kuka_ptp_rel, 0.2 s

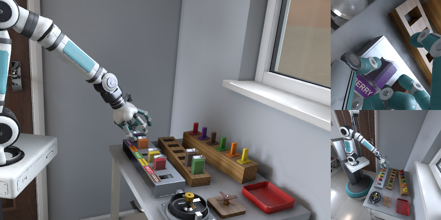R joints -38 -2 132 -20 19 118, 468 281 87, 49 24 -84, 45 -89 1, 38, tips 0 -25 147, 63 -21 147, 17 23 146, -16 23 147, 20 7 93. Torso joints 509. Base. Camera 627 -880 559, -5 95 -30, 99 7 8

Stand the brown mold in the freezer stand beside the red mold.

PTP_REL {A1 0.08, A2 -1.58, A3 -1.03, A4 2.38, A5 2.46, A6 -2.57}
GRIP(38.5)
